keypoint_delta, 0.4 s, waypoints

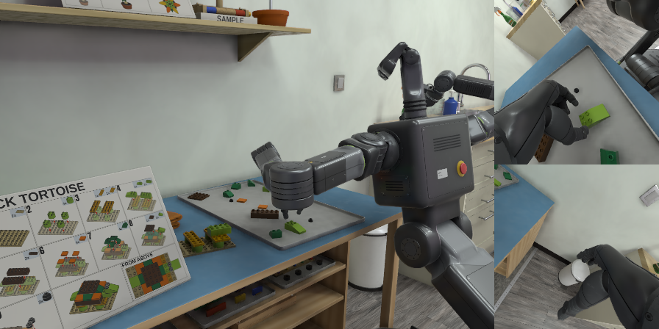R 678 251 1691, 0 100 0, -58 0 81, 96, tips 15 -12 123, 21 106 124, 4 106 125, -13 107 122, -28 104 102. L 145 454 1254, 0 100 0, -75 0 -66, 27, tips 15 -17 124, 15 -76 126, 6 -43 74, -10 -40 66, -22 -39 59. Base. Camera 1254, 0 23 97, 100 0 0

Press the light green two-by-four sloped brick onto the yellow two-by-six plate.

R500500500 L500504499502500504495501498t500500500i500500500m500500501r500500500l500500501 B500500500
